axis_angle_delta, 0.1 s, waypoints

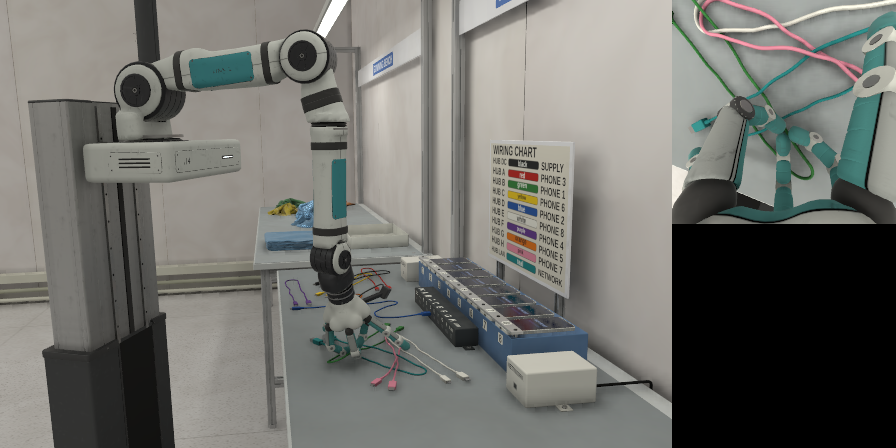R 477 112 872, 12 33 -93, -32 -88 -36, 9, tips 0 -11 131, 110 -36 131, 8 10 132, -8 10 132, -110 -36 131. Base. Camera 787 -1092 1366, -28 95 -16, 96 28 -3

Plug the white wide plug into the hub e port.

position: 0.0 0.0 -0.1; gripper: 0.5; thumb: 0.0 0.1 0.0; index: 0.2 -0.1 -0.2; middle: -0.2 -0.1 -0.1; ring: 0.2 -0.1 -0.1; little: -0.2 -0.1 -0.2
base: 0.0 0.0 0.0
